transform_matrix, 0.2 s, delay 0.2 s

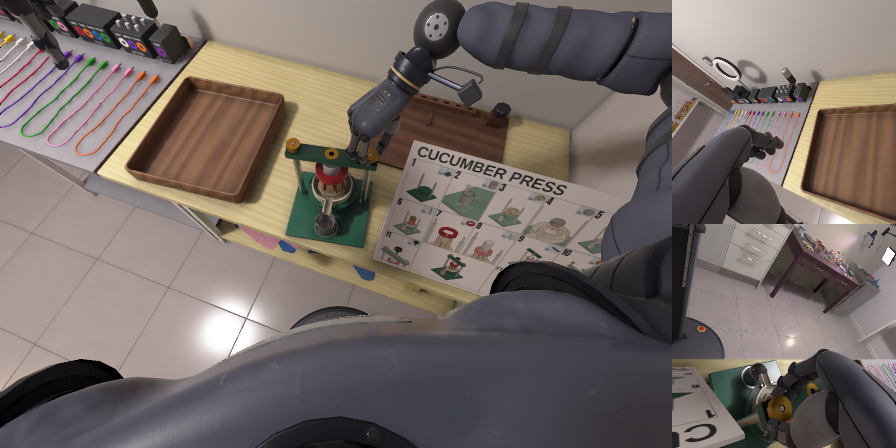R 434 -154 211, 0 -1 -100, -34 94 -1, 21, tips 14 27 124, 24 62 125, 7 64 125, -10 40 58, -22 40 53. L 551 268 431, 1 0 -100, -97 -26 -1, 96, tips 15 12 123, 21 -106 124, 4 -106 125, -13 -107 122, -28 -104 102. Base. Head -12 66. Camera 108 -13 658, 40 -8 -91, -21 -98 0
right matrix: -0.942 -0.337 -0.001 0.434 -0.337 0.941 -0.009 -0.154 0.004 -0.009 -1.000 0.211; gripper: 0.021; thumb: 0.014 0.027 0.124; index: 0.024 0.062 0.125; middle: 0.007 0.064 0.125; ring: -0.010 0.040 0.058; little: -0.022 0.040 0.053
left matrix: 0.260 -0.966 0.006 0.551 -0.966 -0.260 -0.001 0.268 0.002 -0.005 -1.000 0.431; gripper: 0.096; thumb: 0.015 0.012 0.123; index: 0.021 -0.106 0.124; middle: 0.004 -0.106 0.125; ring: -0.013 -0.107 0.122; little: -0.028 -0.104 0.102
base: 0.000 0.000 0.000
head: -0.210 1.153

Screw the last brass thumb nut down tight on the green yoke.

right matrix: -0.935 0.354 -0.001 0.435 0.354 0.935 -0.005 -0.154 -0.001 -0.005 -1.000 0.211; gripper: 0.006; thumb: 0.017 0.043 0.120; index: 0.023 0.056 0.123; middle: 0.006 0.056 0.122; ring: -0.010 0.041 0.057; little: -0.022 0.042 0.051
left matrix: 0.260 -0.966 0.005 0.552 -0.966 -0.260 -0.001 0.269 0.002 -0.005 -1.000 0.430
